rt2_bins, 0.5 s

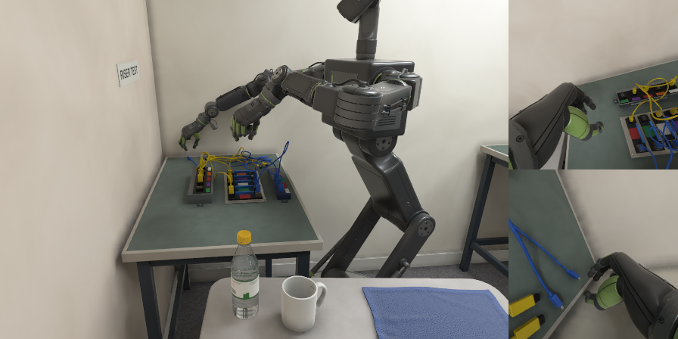R 557 -621 60, 4 -37 -93, 99 13 -1, 28, tips 15 25 124, 24 68 125, 6 68 125, -10 40 66, -21 39 59. L 463 24 269, 0 -34 -94, -100 0 0, 16, tips 15 -25 124, 15 -69 125, 6 -43 74, -10 -41 66, -21 -39 59. Base. Camera 756 1036 553, -29 -89 -35, -95 31 -1

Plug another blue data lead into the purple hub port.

0 137 147 114 142 134 137 187 128 130 128 128 127 128 128 127 128 128 128 128 128 128 128 128 128 128 128 128 128 213 128 128 128 128 128 128 128 128 128 128 128 128 128 128 128 128 128 128
